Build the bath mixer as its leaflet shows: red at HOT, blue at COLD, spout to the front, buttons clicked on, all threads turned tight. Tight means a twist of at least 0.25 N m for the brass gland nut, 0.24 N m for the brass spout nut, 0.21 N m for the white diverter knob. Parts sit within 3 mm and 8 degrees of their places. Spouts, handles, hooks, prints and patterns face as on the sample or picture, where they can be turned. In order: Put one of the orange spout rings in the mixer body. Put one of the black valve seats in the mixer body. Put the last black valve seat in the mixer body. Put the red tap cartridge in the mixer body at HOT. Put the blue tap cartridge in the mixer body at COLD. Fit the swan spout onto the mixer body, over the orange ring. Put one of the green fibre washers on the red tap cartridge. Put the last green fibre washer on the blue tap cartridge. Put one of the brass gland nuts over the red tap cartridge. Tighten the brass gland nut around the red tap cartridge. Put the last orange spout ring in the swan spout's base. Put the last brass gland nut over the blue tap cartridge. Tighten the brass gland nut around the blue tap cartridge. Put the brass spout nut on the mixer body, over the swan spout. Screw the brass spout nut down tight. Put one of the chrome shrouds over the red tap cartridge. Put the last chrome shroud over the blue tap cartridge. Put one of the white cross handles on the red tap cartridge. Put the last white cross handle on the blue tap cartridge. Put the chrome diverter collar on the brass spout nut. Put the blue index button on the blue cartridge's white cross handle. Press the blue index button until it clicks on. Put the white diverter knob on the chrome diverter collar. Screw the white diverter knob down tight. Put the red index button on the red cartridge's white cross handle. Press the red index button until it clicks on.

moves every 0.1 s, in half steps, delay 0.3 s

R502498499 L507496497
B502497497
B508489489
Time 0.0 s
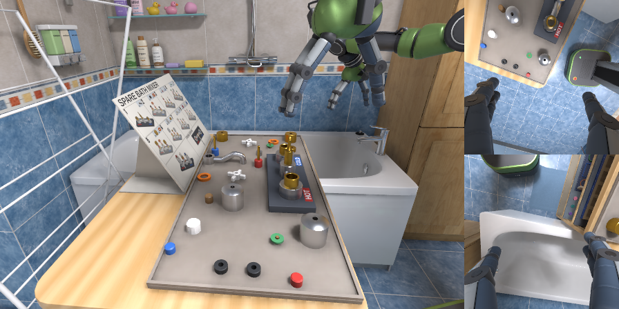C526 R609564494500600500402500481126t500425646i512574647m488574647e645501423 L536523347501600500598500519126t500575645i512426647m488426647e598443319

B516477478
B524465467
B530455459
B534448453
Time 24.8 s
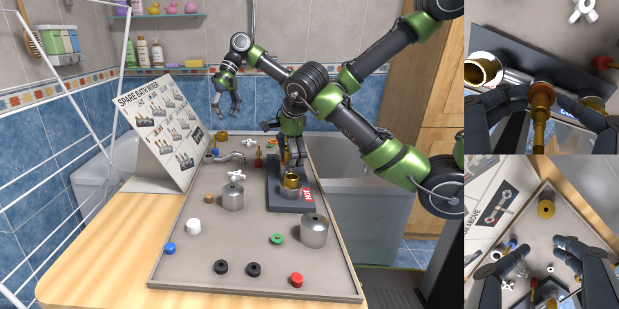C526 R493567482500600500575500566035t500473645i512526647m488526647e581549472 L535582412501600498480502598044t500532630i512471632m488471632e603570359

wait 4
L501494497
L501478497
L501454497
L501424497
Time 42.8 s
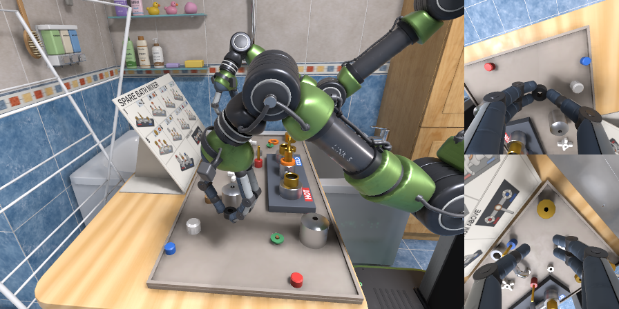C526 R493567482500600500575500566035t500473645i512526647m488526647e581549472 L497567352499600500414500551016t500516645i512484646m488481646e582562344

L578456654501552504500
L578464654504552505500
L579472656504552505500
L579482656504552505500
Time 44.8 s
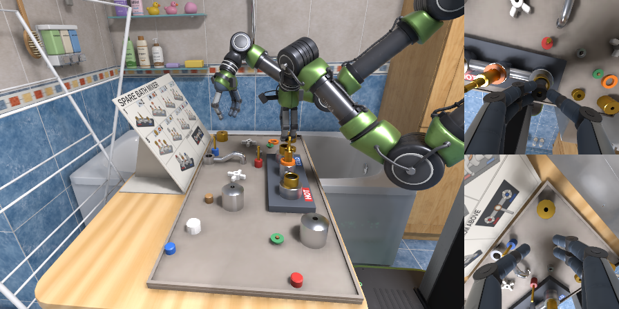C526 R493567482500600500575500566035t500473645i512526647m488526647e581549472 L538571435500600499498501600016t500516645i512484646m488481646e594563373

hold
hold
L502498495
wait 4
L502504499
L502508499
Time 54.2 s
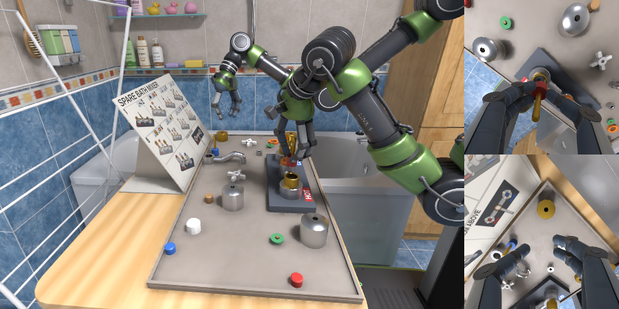C526 R493567482500600500575500566035t500473645i512526647m488526647e581549472 L532565389500600501449500586015t500515644i512483646m488482646e599569354

hold
L502502499497500499500
L504508500497500497500
L504514500494500496500
L504516500
L503516501497500497500
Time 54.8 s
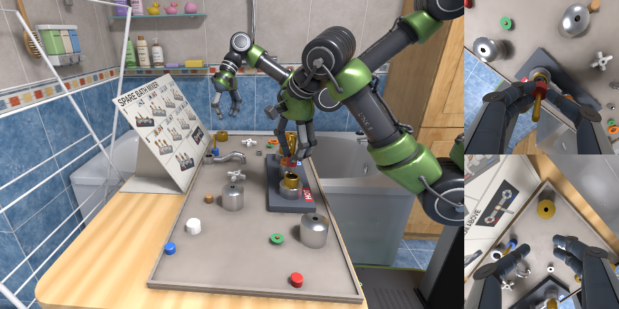C526 R493567482500600500575500566035t500473645i512526647m488526647e581549472 L532565389500600499449501586015t500515644i512483646m488482646e599569355

L502516499
L502520499
L501524497t500480491i500519492m500520492
L502528499
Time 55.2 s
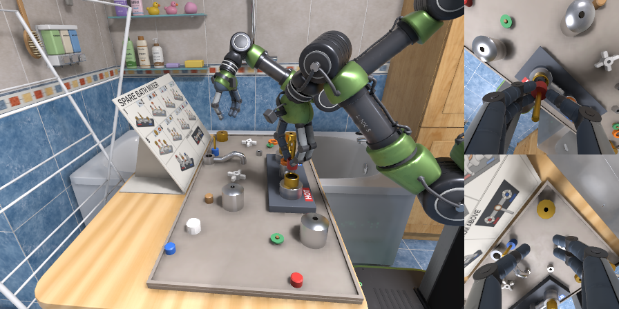C526 R493567482500600500575500566035t500473645i512526647m488526647e581549472 L532568390502600497449503586015t500515644i512483646m488482646e600570355

L502532499
L502530499
L502528499
L501524497
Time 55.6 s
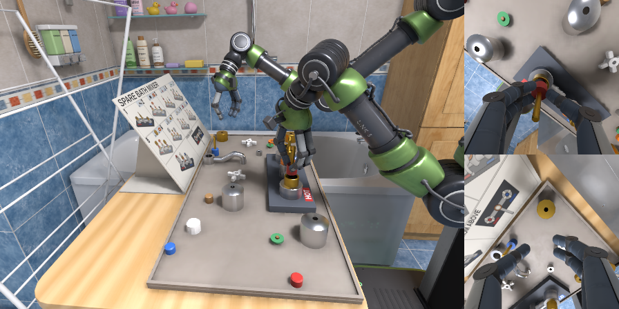C526 R493567482500600500575500566035t500473645i512526647m488526647e581549472 L532572390503600497449504586015t500515644i512484646m488482646e602571354

L501524497
hold
hold
L501514497
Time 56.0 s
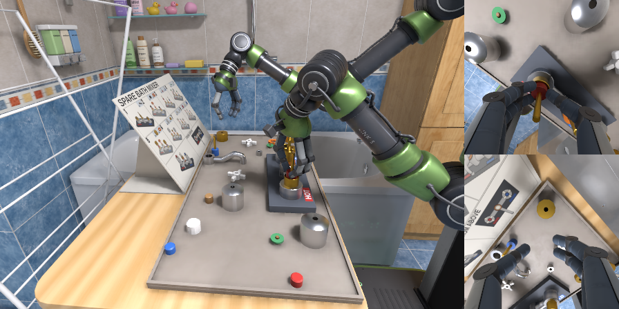C526 R493567482500600500575500566035t500473645i512526647m488526647e581549472 L532575390502600497449503586015t500515644i512484646m488482646e605571353

hold
Lt500478489i500517493m500518493
hold
R499498496t500496500i500504500m500504500 Lt500483492i500513495m500514495
R492490479t500491500i500509500m500509500 L501506497t500495498i500505499m500505499
R480486458 L501500497t500501500i500500501m500500501
R464490424 L501498497t500503500i500499500m500499500
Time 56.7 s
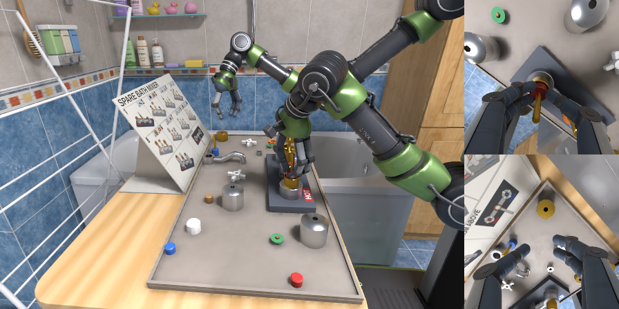C526 R493567482500600500575500566037t500472646i512526647m488526647e581549472 L532575390502600497449503586015t500514644i512483646m488482646e605571353

R451502399 L501494497t500503501i500497500m500498500
R448516392 L504472499t500504500i500496499m500497499
R453528400 L502450493t500514501i500487500m500488500
R468534427 L489446466501506502500t500514501m500487500
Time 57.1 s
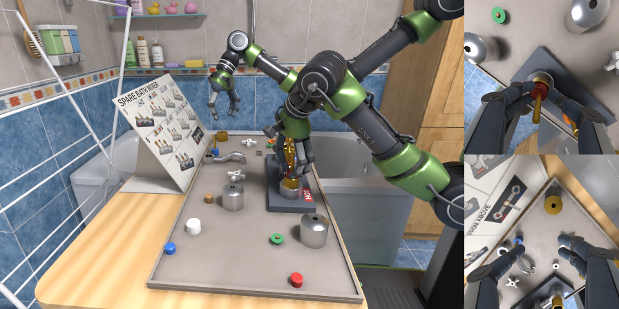C526 R488566474500600500575500566052t500465645i512534647m488534647e578547468 L532575390503600497449504586020t500518644i512481646m488479647e604571353

R481534456 L475458430503510501500i500491501m500492500
R491526478 L461486393503514501500m500497500
L452512369503516503500t500502500
R500506496 L450538359503518503500
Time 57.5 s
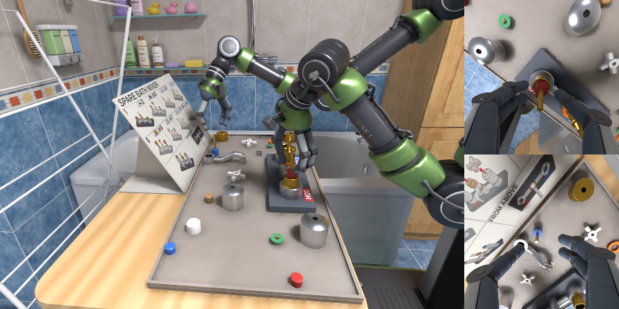C526 R482571461500600500575500566053t500464645i512534647m488534647e575546462 L531569386502600498450503587045t500531645i512470646m488468646e600570353

L450556359503518503500
L458568379501516504500
L468574405501514502500
L480568441
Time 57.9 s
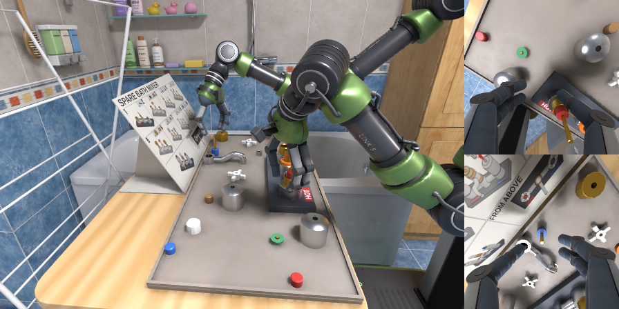C526 R482573460500600500575500566053t500464645i512534647m488534647e576546462 L523572366501600500458501591048t500533645i512468647m488468646e598570346

L490556469
L498534488
L500518496
hold
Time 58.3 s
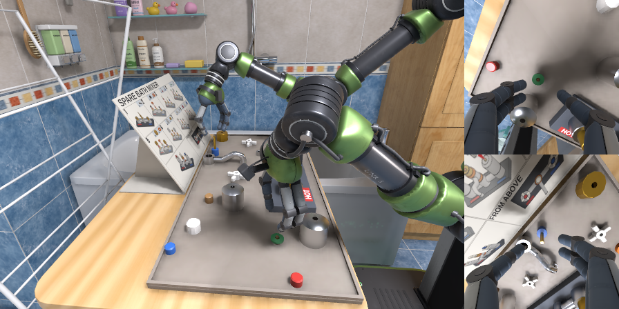C526 R482573460500600500575500566053t500464645i512534647m488534647e576546462 L519583354500600500464500593048t500533645i512468647m488468646e600570342

hold
hold
hold
hold
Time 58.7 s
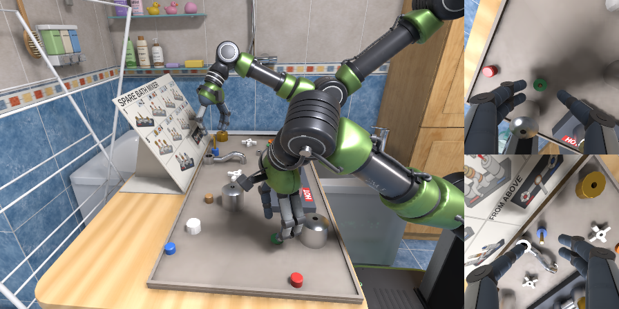C526 R482573460500600500575500566053t500464645i512534647m488534647e576546462 L518585354500600500464500593048t500533645i512468647m488468646e601571342

L503498501
L503498503
R503500501
hold
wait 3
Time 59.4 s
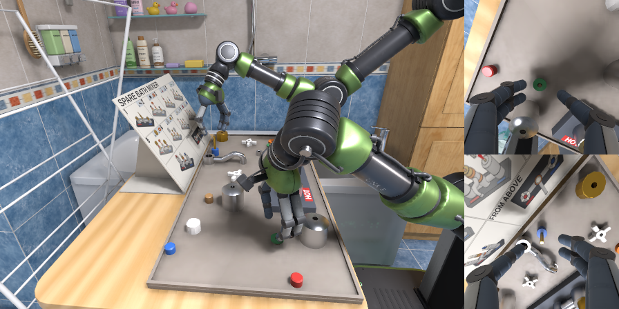C526 R482573460500600500575500566053t500464645i512534647m488534647e576546462 L519585354500600500464500593048t500533645i512468647m488468646e601571342

R501516497t500505500i500495500m500495500
R499536496
R499558496t500505500i500495500m500495500
R499568498t500505500i500495500m500495500
R502570499t500505500i500494500m500494500
R502564499t500505500i500494500m500494500
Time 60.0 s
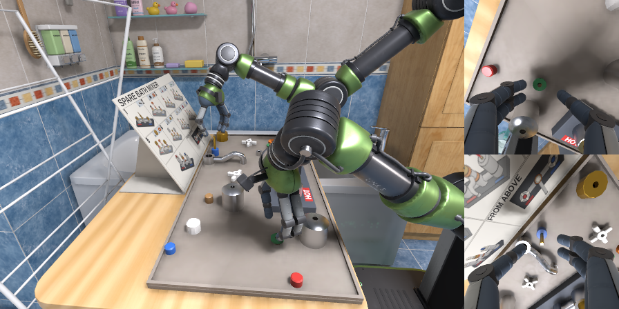C526 R481576460500600500575500566045t500468646i512531647m488531647e577547461 L519585354500600500464500593048t500533645i512468647m488468646e601571342

R502550499501500502500t500505500i500494500m500494500
R502536499t500505500i500494500m500494500
Rt500505500i500494500m500494500
Rt500505500i500494500m500494500
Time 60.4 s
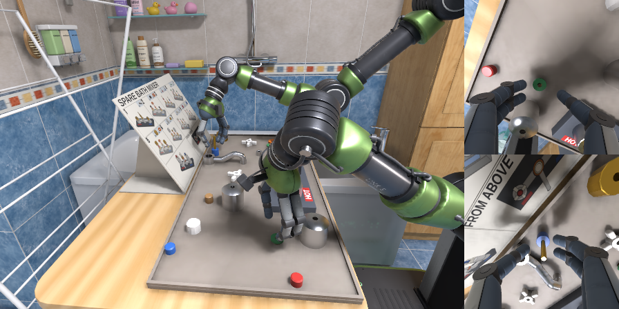C526 R481586459500600500575500566033t500474645i512524647m488524647e579549461 L519585354500600500464500593048t500533645i512468647m488468646e601571342

Rt500505500i500494500m500494500
R503500501t500505500i500494500m500494500
Rt500501500i500499500m500498500
Rt500509496i500493497m500492497
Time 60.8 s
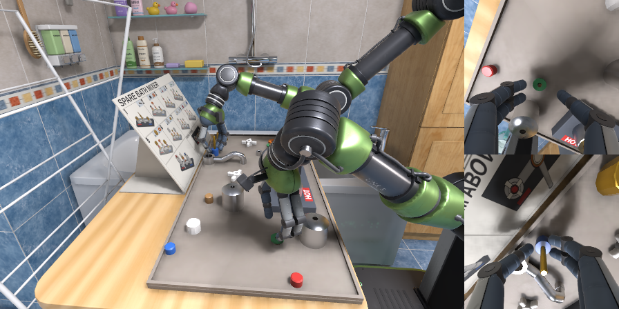C526 R481590459500600500575500566021t500480646i512517647m488518647e579550461 L519585354500600500464500593048t500533645i512468647m488468646e601571342

Rt500518492i500486494m500486494
Rt500525488i500481492m500481491
Rt500523489i500482492
Rt500523489i500482492m500481492
hold
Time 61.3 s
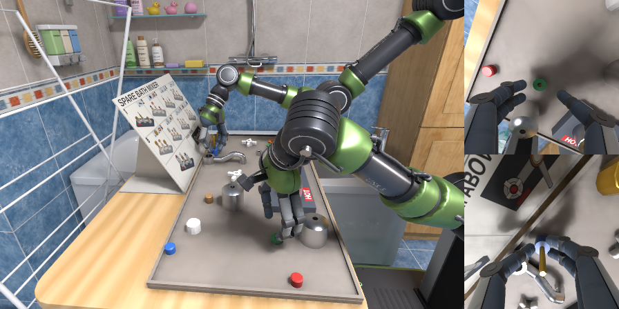C526 R481590459500600500575500566016t500482645i512515647m488516647e579550461 L519585354500600500464500593048t500533645i512468647m488468646e601571342

hold
R511474496
R524450489500498500500
R556424474500494500500
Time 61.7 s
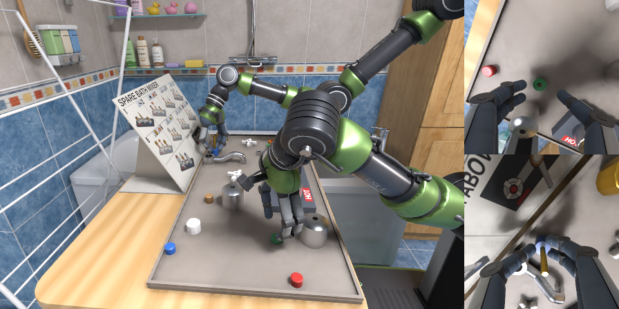C526 R481590459500600500575500566015t500483644i512515646m488516647e579550461 L519585354500600500464500593048t500533645i512468647m488468646e601571342

R590414461500492500500
R621414447500488500500
R643420438500488500500
R656426432499486498500
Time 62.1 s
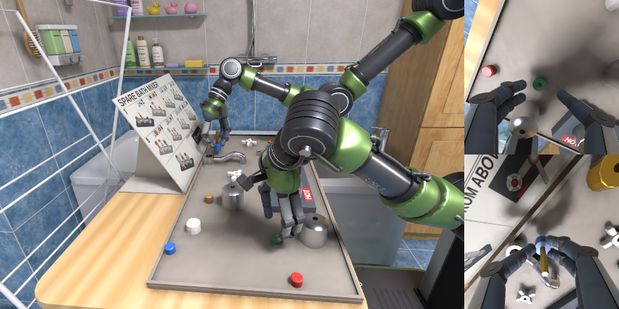C526 R487581457499600500574500567015t500483644i512515646m488516647e582553460 L518585354500600500464500593048t500533645i512468647m488468646e601571342

R663432429499488498500
R667440427500486500500
R665448428500486504500
R651464436498488507500
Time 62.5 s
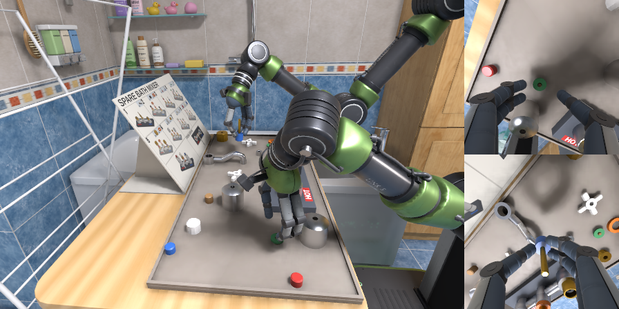C526 R509570447499600500569501572015t500483644i512515646m488516647e594561456 L519585354500600500464500593048t500533645i512468647m488468646e601571342

R627480447498488505500
R587496464499492498500
R549504481501496491500
R521506492500498489500
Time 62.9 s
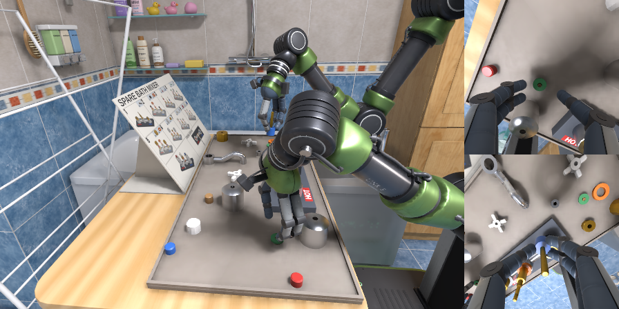C526 R531563437495600500564503577015t500483644i512515646m488516647e608568452 L519585354500600500464500593048t500533645i512468647m488468646e601571342

hold
hold
hold
L503498501
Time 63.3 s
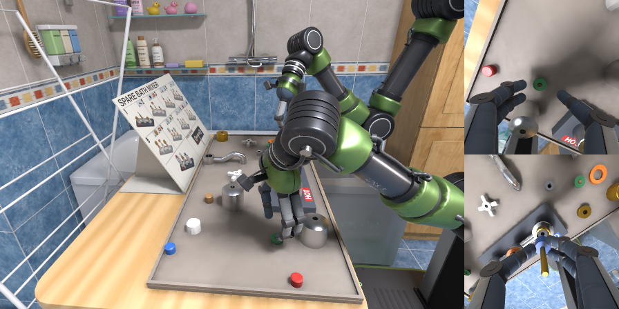C526 R537564434499600500563501578015t500483644i512515646m488516647e610569452 L518585354500600500464500593048t500533645i512468647m488468646e601571342

Rt500522490i500481492m500480491
hold
hold
hold
R501504502504500499500
